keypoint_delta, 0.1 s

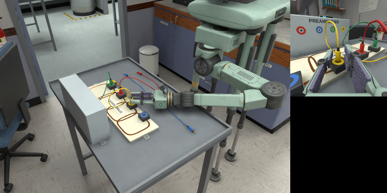R -59 632 855, -100 0 2, 2 0 100, 28. Base. Camera 1531, -1 59 81, 100 2 0

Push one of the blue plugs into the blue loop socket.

R509495492498501513503501513
